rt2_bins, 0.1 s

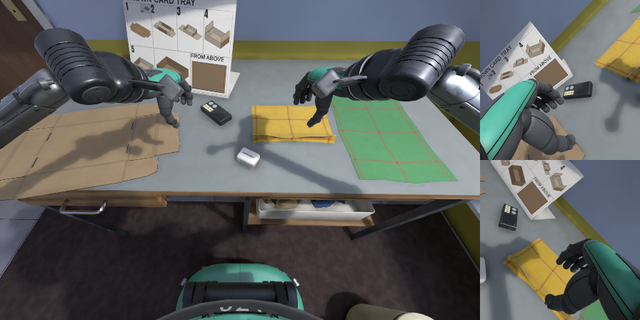R 505 -158 935, 16 6 -98, 95 27 18, 54, tips 15 12 125, 21 82 126, 4 82 125, -12 82 122, -28 85 109. L 504 142 933, 17 -4 -98, -95 26 -18, 55, tips 15 -12 125, 21 -82 125, 4 -82 125, -13 -82 122, -28 -84 109. Base. Head 0 44. Camera 167 -1 1218, 56 0 -83, 0 -100 0

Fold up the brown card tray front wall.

0 128 128 128 128 128 128 110 128 128 128 128 128 128 128 128 128 128 128 128 128 128 128 128 128 128 128 128 128 109 128 128 128 128 128 128 128 128 128 128 128 128 128 128 128 125 148 128 128 128
